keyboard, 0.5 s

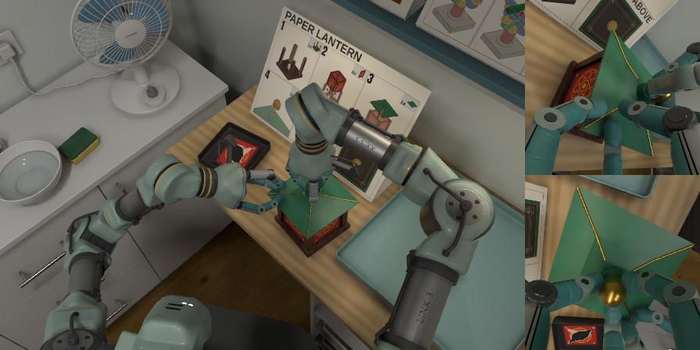R 32 872 548, 0 100 0, -86 0 -51, 20, tips 0 -18 146, 16 9 146, -15 9 146. L -42 895 559, 84 52 18, 51 -86 10, 14, tips 0 15 146, 13 -8 146, -13 -7 146. Base. Camera 1033, -7 83 55, 100 8 0

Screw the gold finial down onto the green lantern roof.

R> e10 x15 L> z10
